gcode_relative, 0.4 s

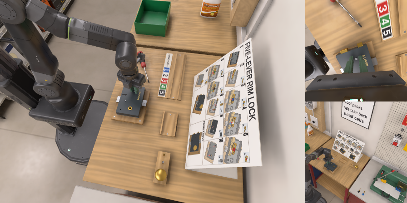R 489 19 957, 0 0 -100, 96 -27 0, 16. Base. Camera 681 -398 1672, -12 46 -88, 98 18 -4

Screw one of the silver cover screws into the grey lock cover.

G91 G1 X0.0 Y0.0 Z0.0 A0.0 B0.0 C1.0 S22.5
